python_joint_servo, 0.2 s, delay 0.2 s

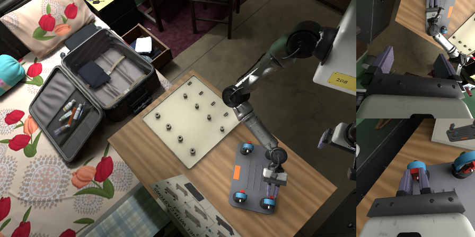R joints 22 33 -70 101 -36 -47 -96, 482 -105 97, 89 23 -40, 25 -97 0, 17. L joints 106 16 -83 114 109 -94 100, 369 -18 526, 0 0 -100, 0 -100 0, 94. Torso joints 522. Base. Camera 753 -222 1299, -31 -33 -89, -48 87 -15
right.servo_j([0.377, 0.584, -1.217, 1.759, -0.631, -0.826, -1.672])
right.gripper.move(0.017)
left.servo_j([1.852, 0.276, -1.446, 1.986, 1.901, -1.642, 1.738])
left.gripper.move(0.094)
torso.move(0.522)
base.move(0.000, 0.000, 0.000)

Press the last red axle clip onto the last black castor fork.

right.servo_j([0.371, 0.572, -1.215, 1.725, -0.652, -0.806, -1.653])
right.gripper.move(0.000)
